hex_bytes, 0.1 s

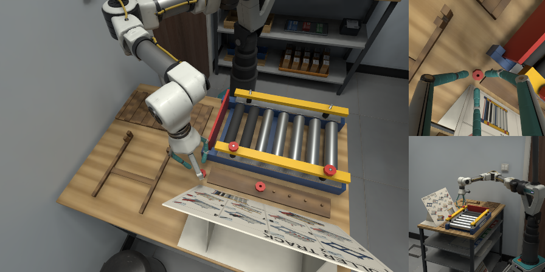R -66 627 311, 12 99 -1, 98 -12 -17, 42, tips 0 -28 199, 24 13 200, -24 14 199. Base. Camera 683, -6 82 57, 100 7 0

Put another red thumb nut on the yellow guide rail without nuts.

800800800800800800C28800800800800800800800800800800800800
